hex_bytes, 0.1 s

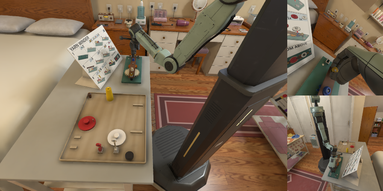R -56 553 1041, -1 100 0, 2 0 100, 17, tips 21 39 148, 30 73 149, 8 77 149, -13 51 67. Base. Camera 630, 4 70 71, 100 -5 0

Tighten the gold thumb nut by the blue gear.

8008008007FC7FB9D6FC2800800800800800800800800800800800800800800800
